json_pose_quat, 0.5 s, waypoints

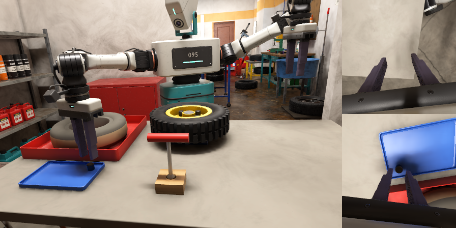R 502 -488 907, 0 1 -100, -70 -71 0, 31. L 468 282 1078, 0 0 -100, -97 25 0, 62. Base. Camera 1153 -409 1197, -92 26 -29, 29 96 -6
{"right": {"position": [0.502, -0.488, 0.907], "rotation": [0.003, -0.925, 0.380, 0.002], "gripper": 0.031}, "left": {"position": [0.468, 0.282, 1.078], "rotation": [0.000, 0.614, -0.789, -0.001], "gripper": 0.062}, "base": [0.000, 0.000, 0.000]}

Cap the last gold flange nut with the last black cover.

{"right": {"position": [0.504, -0.490, 0.870], "rotation": [0.001, -0.925, 0.379, -0.002]}, "left": {"position": [0.468, 0.283, 1.078], "rotation": [0.001, 0.614, -0.789, -0.001]}}
